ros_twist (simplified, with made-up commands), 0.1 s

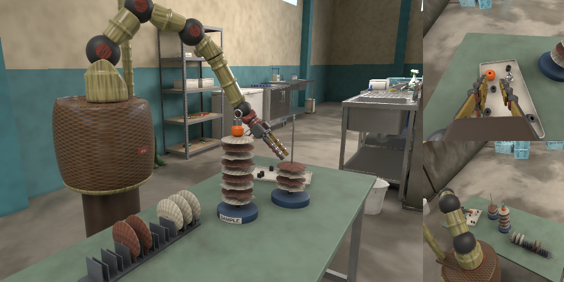R 628 451 97, 70 0 -71, 1 -100 1, 30. Base. Camera 986 -879 490, -46 85 -24, 88 47 -2

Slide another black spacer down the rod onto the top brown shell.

twist: {linear: {x: 0.019, y: 0.004, z: -0.068}, angular: {x: 0.00, y: 0.00, z: 0.00}}
gripper: {position: 0.030}
cmd_vel: {linear: {x: 0.000, y: 0.000}, angular: {z: 0.00}}
